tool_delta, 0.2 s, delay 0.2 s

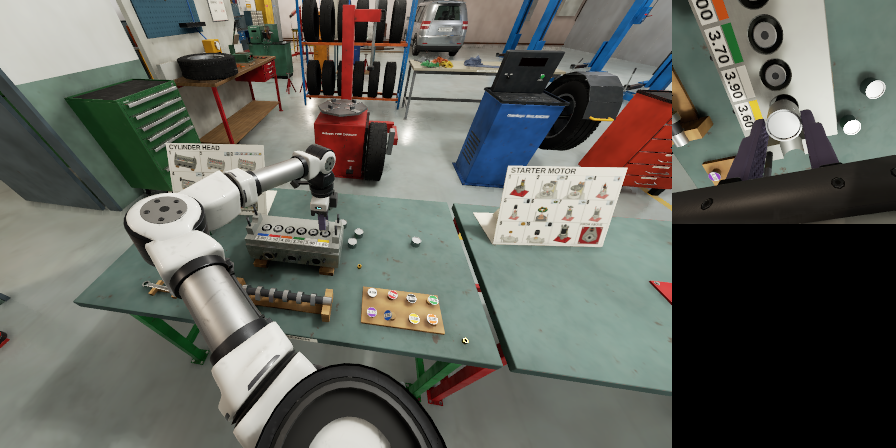R -40 504 533, 1 100 1, 14 -1 99, 34. Base. Camera 1477, 0 69 72, 100 0 0

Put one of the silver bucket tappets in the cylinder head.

R501500509500500500466 B500500500
